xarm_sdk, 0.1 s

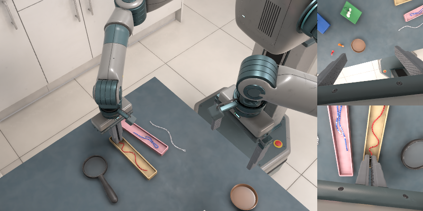R 732 3 20, 0 0 -100, 99 16 0, 6. L 547 333 277, 0 0 -100, 0 -100 0, 128. Camera 938 575 1017, -33 -49 -81, -83 56 0
right.set_servo_cartesian([731.9, 3.1, 20.3, -179.8, 0.3, 99.0])
right.set_gripper_position(38)
left.set_servo_cartesian([547.2, 333.0, 276.6, 179.9, 0.1, 0.1])
left.set_gripper_position(850)

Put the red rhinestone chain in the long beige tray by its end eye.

right.set_servo_cartesian([732.0, 2.4, 19.1, -179.9, 0.3, 99.0])
right.set_gripper_position(0)
left.set_servo_cartesian([547.3, 332.8, 276.6, 180.0, 0.0, 0.0])
